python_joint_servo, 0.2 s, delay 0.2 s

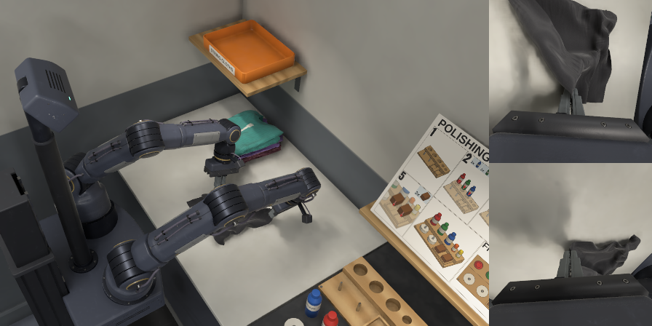R joints 7 46 4 64 -2 81 86, 554 -203 49, -19 37 -91, -98 -8 17, 2. L joints 124 -65 118 80 48 84 -99, 458 -14 37, -28 -20 -94, -96 6 27, 2. Torso joints 399. Base. Camera -160 -1043 1404, 40 57 -72, 83 -55 3
right.servo_j([0.117, 0.804, 0.075, 1.123, -0.034, 1.407, 1.509])
right.gripper.move(0.002)
left.servo_j([2.163, -1.142, 2.054, 1.395, 0.838, 1.473, -1.721])
left.gripper.move(0.002)
torso.move(0.399)
base.move(0.000, 0.000, 0.000)

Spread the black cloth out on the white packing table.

right.servo_j([0.115, 0.888, 0.067, 1.025, -0.040, 1.440, 1.501])
right.gripper.move(0.005)
left.servo_j([2.209, -1.172, 2.072, 1.333, 0.842, 1.509, -1.706])
left.gripper.move(0.005)
